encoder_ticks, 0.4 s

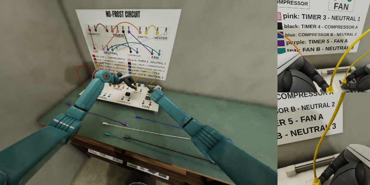R joints 55 3 -50 62 -7 -55 114, 702 -27 52, 51 51 -69, 71 -70 1, 1, tips 16 36 125, 16 60 127, 7 45 63. L joints 54 16 -25 73 57 -63 29, 642 81 134, -6 -70 -71, -100 8 0, 1, tips 15 -36 124, 16 -59 126, 7 -45 64. Torso joints 322. Base. Camera 146 8 525, 74 7 -66, 10 -100 0
2672,2076,1477,2750,1973,1421,3349,1,16,36,125,16,60,127,7,45,63,2659,2229,1766,2882,2699,1334,2378,1,15,-36,124,16,-59,126,7,-45,64,322,0,0,2048

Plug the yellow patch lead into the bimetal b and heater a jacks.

2673,2075,1477,2745,1974,1423,3349,10,16,28,124,15,67,126,7,45,65,2658,2229,1766,2882,2699,1334,2378,0,16,-43,122,17,-52,123,6,-45,64,322,0,0,2048
